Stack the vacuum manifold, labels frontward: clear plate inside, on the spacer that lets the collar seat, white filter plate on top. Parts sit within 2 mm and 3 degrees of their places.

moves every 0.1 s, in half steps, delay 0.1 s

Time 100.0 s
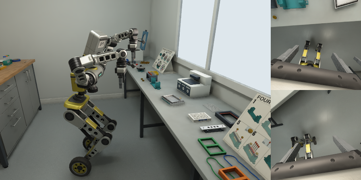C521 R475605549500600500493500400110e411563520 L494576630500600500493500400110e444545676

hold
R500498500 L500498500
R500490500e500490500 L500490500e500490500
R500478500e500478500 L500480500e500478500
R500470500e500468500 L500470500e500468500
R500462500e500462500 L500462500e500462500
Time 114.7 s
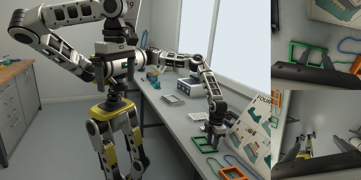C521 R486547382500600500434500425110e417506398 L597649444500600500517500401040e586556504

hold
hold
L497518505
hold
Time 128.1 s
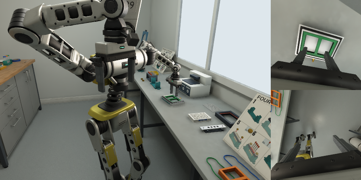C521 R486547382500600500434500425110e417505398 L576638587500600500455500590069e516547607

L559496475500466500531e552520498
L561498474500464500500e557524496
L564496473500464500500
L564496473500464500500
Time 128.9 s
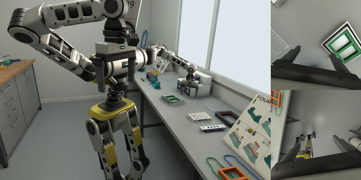C521 R486547382500600500434500425110e417505398 L603637576500600500415500553099e541552604

L561496469501462498500e556506476
L561496469500462500500e559504470
L561496469500464500500e558504468
L561496469500464500500
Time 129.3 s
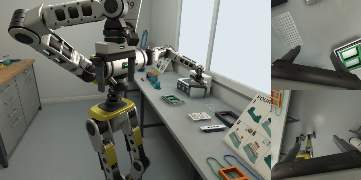C521 R486547382500600500434500425110e417506398 L614636569500600500405500530099e554554598

L561496469500464500500
L559496469501464498500
L559498469501464498500
L558498468500464500500
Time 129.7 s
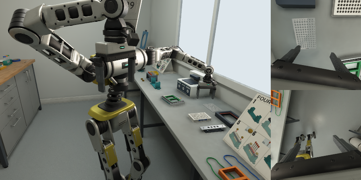C521 R486547382500600500434500425110e417506398 L629635561500600500400500500099e566554589

L551504471500468500500
L540512477501476498500
L524516487501486498500
L512514494500492500500
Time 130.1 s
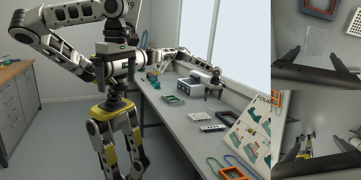C521 R486547382500600500434500425110e417506398 L639637555500600500402500478099e575555579

L504510500
hold
hold
hold
L499512497
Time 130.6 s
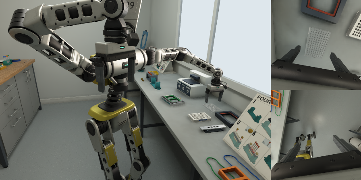C521 R486547382500600500434500425110e417506398 L640638555500600500403500476099e577555577

L501526494
L502542492
L502550492500502500500
L500544496
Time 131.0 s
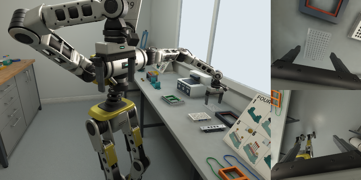C521 R486547382500600500434500425110e417506398 L640644554500600500403500476099e579557575

L501528498
L500514500
hold
hold
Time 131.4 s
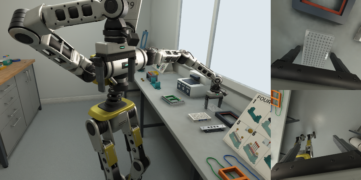C521 R486547382500600500434500425110e417506398 L640650553500600500403500477099e581559571

L501500503500500500478
hold
L500500500
hold
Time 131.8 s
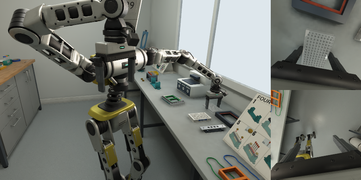C521 R486547382500600500434500425110e417506398 L640651554500600500403500477082e581559571

hold
L500498500501500498495
hold
L500500500500500500500
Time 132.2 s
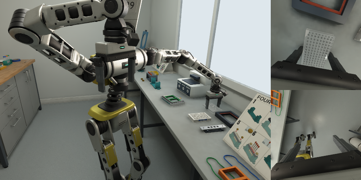C521 R486547382500600500434500425110e417506398 L640651553500600500403500477082e580559572

hold
hold
L500488500
L500474500
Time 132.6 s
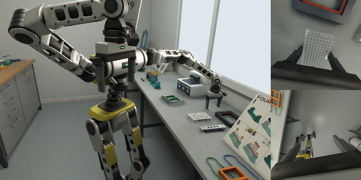C521 R486547382500600500434500425110e417506398 L640650554500600500403500477082e580559572

L497454501500502500500
L495442502500506500500
L488448506500514500500
L481464511499524502500
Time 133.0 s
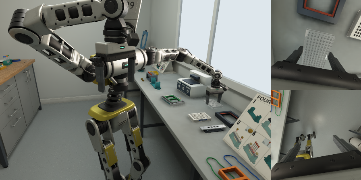C521 R486547382500600500434500425110e417506398 L640640554501600500402501480082e578556576

L477482516499532502500
L472496517500536500500
L472500517500538500500
L473500516500538500500
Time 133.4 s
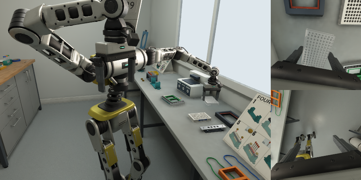C521 R486547382500600500434500425110e417506398 L634637557500600500400500505082e573555582

L472502517500536500500
L470502517500536500500
L470500517500538500500
L470500517500538500500
